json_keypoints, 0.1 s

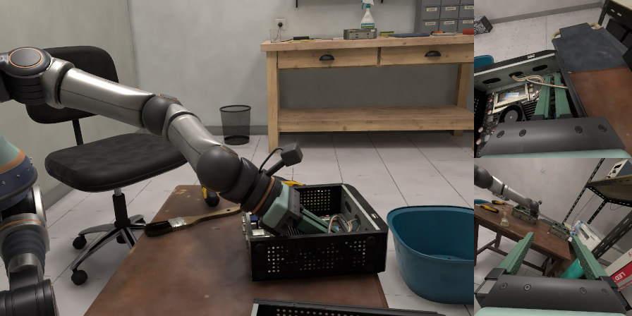R 393 21 222, 44 89 -7, 84 -39 38, 80. L 571 656 32, 41 73 -55, 86 -51 -3, 7. Camera 1021 307 358, -89 35 -31, 38 92 -5
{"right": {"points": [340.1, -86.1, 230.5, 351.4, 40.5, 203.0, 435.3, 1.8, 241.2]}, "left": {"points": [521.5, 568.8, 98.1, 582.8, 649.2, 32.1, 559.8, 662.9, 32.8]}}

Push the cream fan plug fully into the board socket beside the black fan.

{"right": {"points": [340.0, -86.3, 230.2, 351.3, 40.3, 202.7, 435.2, 1.6, 241.0]}, "left": {"points": [517.5, 570.3, 99.3, 580.5, 649.1, 33.5, 564.4, 660.8, 35.2]}}
